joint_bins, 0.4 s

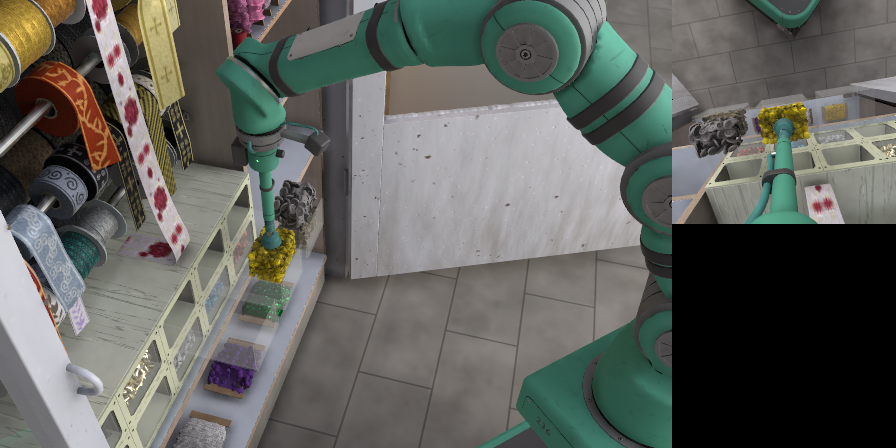R joints 58 21 24 75 -19 70 -32, 379 -501 771, 1 -1 -100, 71 71 0, 0. Torso joints 385. Camera 663 250 1566, -34 -64 -69, -88 48 -1

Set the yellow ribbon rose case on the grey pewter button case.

137 128 108 115 113 169 105 0 128
